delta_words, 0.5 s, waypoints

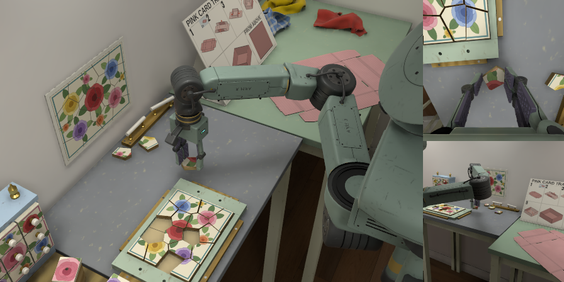R -61 909 925, 0 100 1, -83 0 55, 44. Base. Camera 976, 0 67 74, 100 1 0

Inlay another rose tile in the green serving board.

R right 8 near 144 tipnear 1 ccw 52 close 6 B500500500
